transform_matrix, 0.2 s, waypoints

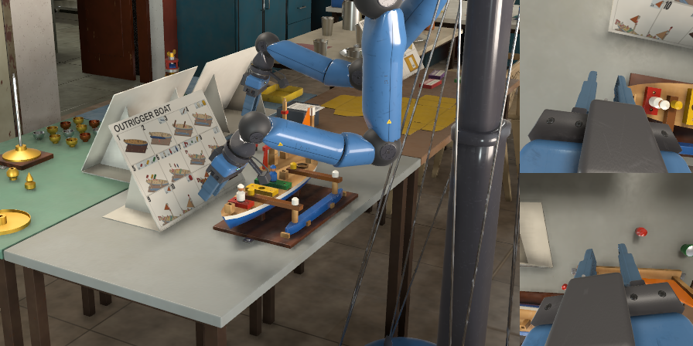R 662 -179 159, 27 6 -96, 21 -98 0, 38. L 411 420 143, 58 0 -82, 0 -100 0, 31. Base. Camera -673 2012 901, 48 -81 -35, -86 -51 0
right matrix: 0.941 0.208 0.266 0.662 0.199 -0.978 0.060 -0.179 0.273 -0.003 -0.962 0.159; gripper: 0.038
left matrix: 0.817 -0.001 0.577 0.411 -0.003 -1.000 0.003 0.420 0.577 -0.004 -0.817 0.143; gripper: 0.031
base: 0.000 0.000 0.000

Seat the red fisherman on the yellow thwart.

right matrix: 0.926 0.233 0.297 0.681 0.220 -0.972 0.077 -0.226 0.307 -0.006 -0.952 0.145
left matrix: 0.817 0.000 0.577 0.410 -0.003 -1.000 0.003 0.420 0.577 -0.004 -0.817 0.143
